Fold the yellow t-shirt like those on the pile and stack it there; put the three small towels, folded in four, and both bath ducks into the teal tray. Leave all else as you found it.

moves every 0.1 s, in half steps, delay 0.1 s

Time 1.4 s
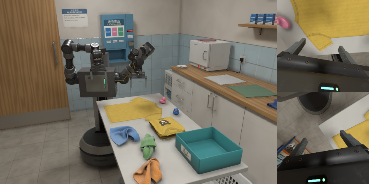C520 R411638706500600500600500499110e346569726 L498652688500600500400500502110e520580748

hold
R500498500 L500498500
R500492500e500492500 L500492500e500492500
R500484500e500484500 L500484500e500484500
R499476501e499476499 L499476501e500476500
R499470501e499470499 L499470501e500470500
R500462500e499462499 L500462500e500462500
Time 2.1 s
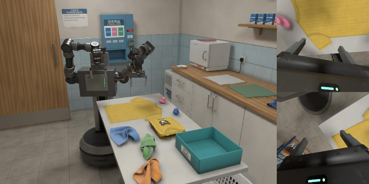C520 R411635707500600500600500498110e346566726 L498650688500600500400500502110e520578748

R500454500e501454501 L500454500e500456500
R500448500e501452504 L500448500e497450500
R500442500e502448510 L499440501e494448503
R500446500e500450506 L500446500e496450501
R499450501e500452503 L500450500e497452500
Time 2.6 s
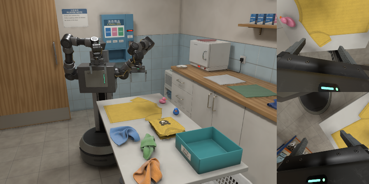C520 R411624706500600500600500498110e346556727 L498638688500600500400500502110e519567748

R500454500e499454499 L500454500e500454500
R499454499e499454499 L499454499e500454500
R500454500e500454500 L500454500e500454500
R499456501e500454497 L500456500e500454500
R500454500e500454500 L500454500e500454500
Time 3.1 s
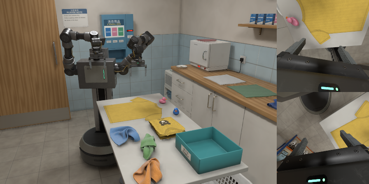C520 R411612706500600500600500498110e346544727 L498626688500600500400500502110e519555748

R500452500e500452500 L500450500e500452500
R500452500e500452500 L500452500e500454500
R500452500e500452500 L499450501e500452500
R500452500e500454500 L499454501e500454500
R500454500e500454500 L500454500e500454500
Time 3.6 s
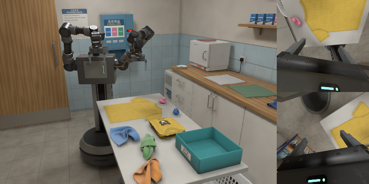C520 R411601706500600500600500498110e346533727 L498615688500600500400500502110e519544748

R499456501e499454499 L500456500e501454499
R499452501e500452500 L500452500e500452500
R500452500e500454500 L500452500e500452500
R500454500e500456500 L500454500e500454500
R500454500e500454500 L500454500e500454500
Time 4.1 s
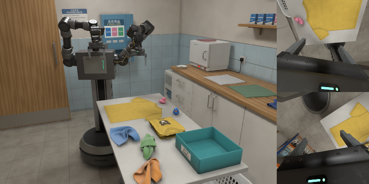C520 R411589707500600500600500498110e346521727 L498604688500600500400500502110e519533748

R500454500e499454499 L499454499e501454499
R500452500e500452500 L499452499e500452500
R499452501e500452500 L499452501e500452500
R499454501e499452499 L499454501e501454501
R499456501e499454499 L499454501e501454499
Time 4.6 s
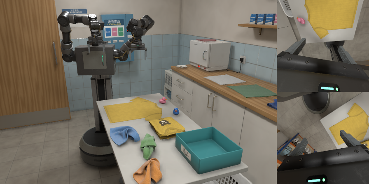C520 R411578706500600500600500498110e346510727 L498592688500600500400500502110e519521748

R500452500e500454500 L500452500e500452500
R500452497e500452500 L500452500e500452500
R500452500e500452500 L500452500e500452500
R499454501e500452500 L500452500e500454500
R499454501e500454500 L500454500e500454500
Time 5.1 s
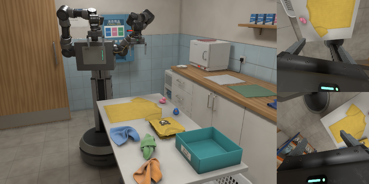C520 R411567706500600500600500498110e346498727 L498581688500600500400500502110e519510748

R500454500e500454500 L500454500e500454500
R500454500e501454499 L500454500e500454500
R500454500e501454499 L500454500e500454500
R500458500e499456496 L499458501e501456499
R500464500e498458493 L499464501e506460497
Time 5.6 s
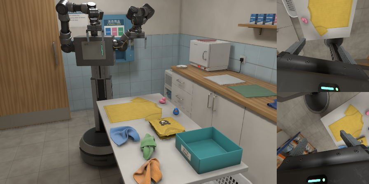C520 R411555707500600500600500498110e346487727 L498570688500600500400500502110e519499748

R499472499e497464492 L500472500e506466497
R499480499e499476496 L500480500e504476499
R500488500e499488499 L500488500
hold
hold
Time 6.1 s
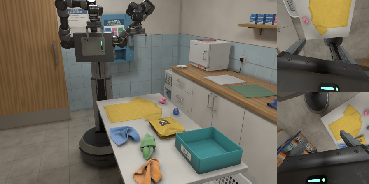C520 R411549706500600500600500498110e346480725 L498564688500600500400500502110e520491748

hold
hold
R499500499500502500500
R497502494500506500500
R494506492500512500500
R494510489500518500500
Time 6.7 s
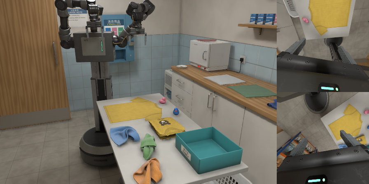C520 R411549706500600500600500496110e346480725 L498563688500600500400500502110e520491748

R493514485500522500500
R491518480497528500500e496506487
R490522476497532500500e493508485
R488526475497538500500e493510482
R488530472499544499500e491514475
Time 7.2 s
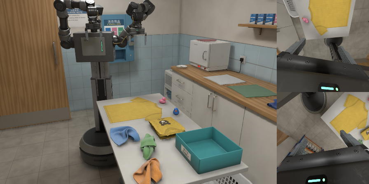C520 R409554702500600499597500474110e345482722 L498563688500600500400500502110e520491748

R485534469499548499500e490514473
R484536468499552499500e490518470
R483540466497556500500e490520468
R480544466497560500500e490522465
R478548465497564500500e488524463
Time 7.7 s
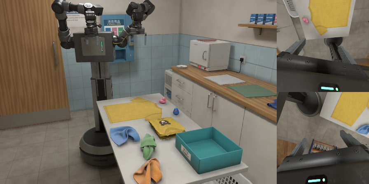C520 R405563694500600497577499436110e343486715 L498563688500600500400500502110e520491748

R477554466497568497500e484526462
R475558465497570497500e484530462
R474560466497572497500e485532461
R473562468497576497500e485534461
R471564472497578497500e485536461
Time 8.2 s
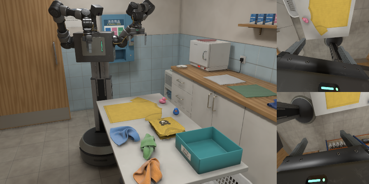C520 R400575686499600496535496406110e339493705 L498563688500600500400500502110e520491748

R470568474497582497500e484538459
R467572476497582497500e485542458
R467572479497584497500e484542459
R467574482497584497500e484546462
R469574486497584497500e485546463
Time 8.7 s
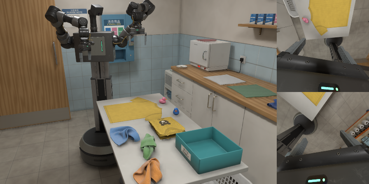C520 R392593680498600495461494408110e335502695 L498563688500600500400500502110e520491748

R467576491497586497500e484548465
R466576495496586496500e483550466
R467576499496586496500e483552466
R466576503499584496500e483552469
R468574508499582496500e484552471
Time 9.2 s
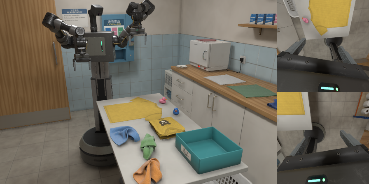C520 R384612678497600494410495457110e331514687 L498563688500600500400500502110e520491748

R468572510499582496500e481552473
R469570515499582496500e483554475
R469568517499580496500e486554478
R471566522499576496500e484552479
R471562524499576496500e484552482
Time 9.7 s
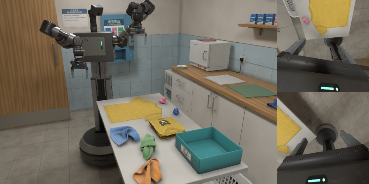C520 R377629681497600495403498523110e327527680 L498563688500600500400500502110e520491748

R472560526499574496500e486550483
R474554527500568497500
R476552527500566497500
R478548529500564497500
R478544529500560497500
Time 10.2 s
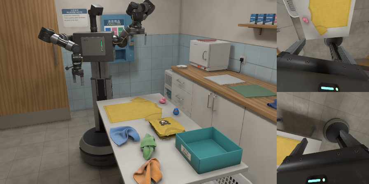C520 R370643687498600496432501573110e323539676 L498563688500600500400500502110e520491748

R478540529503556497500
R482536527503550497500
R485534527503548497500
R486530526501542499500e493526496
R486526523501538499500e499522499
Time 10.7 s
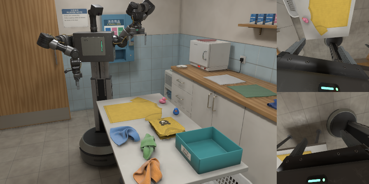C520 R366653694499600499471501596110e320550675 L498563688500600500400500502110e520491748

R488520521501534499500
R490518519501530499500
R492516517501524499500
R493512513500518500500
R494508509500514500500
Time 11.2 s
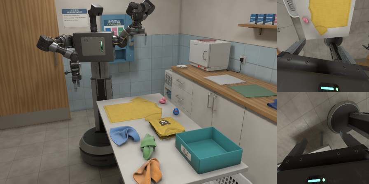C520 R363658699500600500496500600110e319555674 L498563688500600500400500502110e520491748

R497504506500510500500
R499502504
hold
hold
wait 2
L504502501
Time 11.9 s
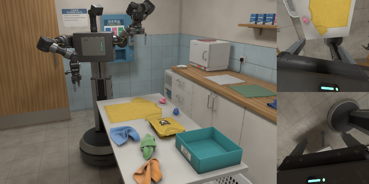C520 R363658700500600500501500600110e319556674 L498563688500600500400500502110e520491748

L513504504499498501500
L526510508497496503500
L537514511496496501500e524516527
L547520515494494503500e527518532
L554526519494494503500e533524538
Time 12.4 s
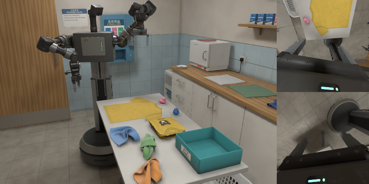C520 R363658700500600500501500600110e318556674 L502565689499600498400499500110e523494750

L560534522494494506500e542534540
L563544525494494506500e546544542
L564556529494494509500e550552546
L560568533494496509500e553562546
L554578533496498510500e553570543
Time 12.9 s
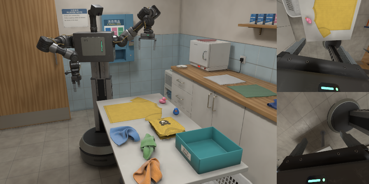C520 R363658700500600500501500600110e318556674 L516574694494600494400494495110e534503760

L543590533497500511500e554582539
L532602531499502513500e553590532
L516612527497506514500e551600525
L500620523497512514500e547606515
L479626519497518514500e542612502
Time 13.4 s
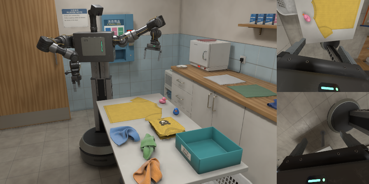C520 R363658700500600500501500600110e318556674 L526600702482598491402481497110e547523769

L459628513499522513500e537616488
L441626507499526513500e528616471
L425620500499532513500e522612460
L412612496497538511500e515610445
L401602493494542509500
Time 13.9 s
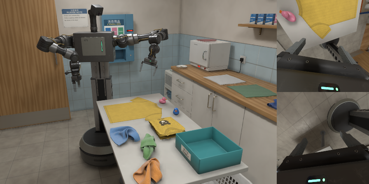C520 R363658700500600500501500600110e318556674 L516627704470595494406471515110e555551766

L394590492493546507500
L392580496493548504500e489582414
L395568496493550502500e482560407
L402556494490554499500e474544400
L412548498489554495500e467536399
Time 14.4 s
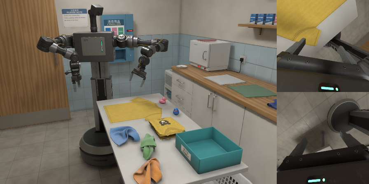C520 R363658700500600500501500600110e319556674 L488650703464593504423468555110e554572746

L422540503489554492500e463526400
L436532502487552490500e459506402
L449524504489552489500e458494406
L462520502488550486500e456486410
L475516500487548485500e454484419
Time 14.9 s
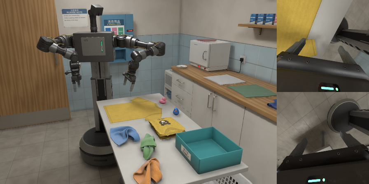C520 R363658700500600500501500600110e319556674 L472659703474596508453480586110e545577722

L486512497487544485500e454476427
L496506496488540483500e458468434
L501504496490536485500e458468443
L507502496490532485500e461468451
L511500494491528486500e465472461
